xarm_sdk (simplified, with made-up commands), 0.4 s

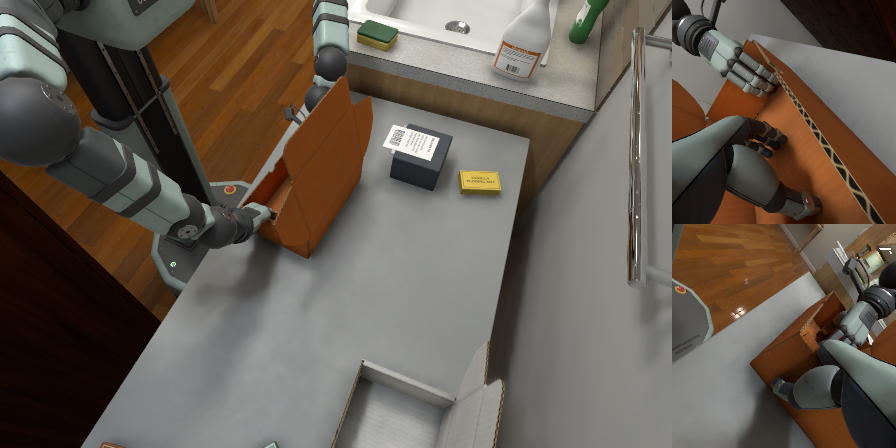R 391 -208 25, 0 1 -100, -2 100 1, 11, tips 15 46 100, 17 71 107, 3 69 105, -11 70 102. L 431 -43 14, 8 0 -100, -7 100 0, 68, tips 12 0 105, 17 -79 105, 4 -81 105, -11 -79 102. Base. Camera 737 -546 773, -23 49 -84, 91 43 0
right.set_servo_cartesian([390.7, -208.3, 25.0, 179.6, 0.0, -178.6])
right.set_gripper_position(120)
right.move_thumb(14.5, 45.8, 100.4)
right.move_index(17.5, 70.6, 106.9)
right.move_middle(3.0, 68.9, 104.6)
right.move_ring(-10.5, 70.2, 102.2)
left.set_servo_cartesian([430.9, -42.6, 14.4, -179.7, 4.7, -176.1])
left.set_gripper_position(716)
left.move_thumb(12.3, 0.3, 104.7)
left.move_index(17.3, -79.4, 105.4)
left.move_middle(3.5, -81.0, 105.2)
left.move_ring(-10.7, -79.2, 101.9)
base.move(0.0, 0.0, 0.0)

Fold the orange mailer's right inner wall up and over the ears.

right.set_servo_cartesian([390.9, -207.6, 19.9, 179.9, -0.1, -178.7])
right.set_gripper_position(0)
right.move_thumb(15.6, 59.0, 93.3)
right.move_index(17.5, 66.6, 106.9)
right.move_middle(3.9, 64.9, 104.6)
right.move_ring(-10.6, 68.2, 102.2)
left.set_servo_cartesian([428.9, -40.0, 4.4, -181.5, 4.5, -176.3])
left.set_gripper_position(560)
left.move_thumb(13.2, -2.6, 104.7)
left.move_index(19.3, -76.4, 105.4)
left.move_middle(3.5, -80.0, 105.2)
left.move_ring(-10.7, -79.3, 101.8)
